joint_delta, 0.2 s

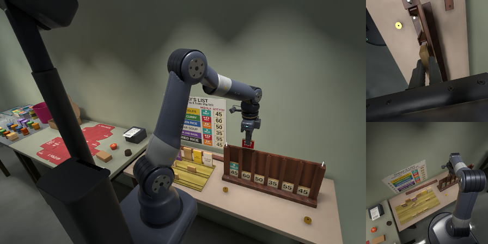R joints 28 33 82 -1 64 62, 470 -223 250, 0 -1 -100, 100 1 0, 10. Torso joints 528. Base. Camera -293 -367 764, 75 48 -46, 49 -87 -11

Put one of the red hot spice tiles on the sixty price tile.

R500510506500485501499 B500500500
